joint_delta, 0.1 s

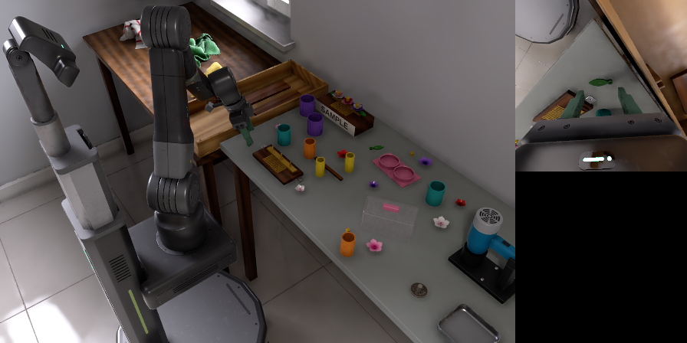R joints -44 28 112 -28 41 102, 425 178 37, 25 -19 -95, 59 81 0, 63. Torso joints 352. Base. Camera -240 -916 1068, 39 62 -69, 82 -57 -5

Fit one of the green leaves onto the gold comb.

R500518506488482525500 B500500500
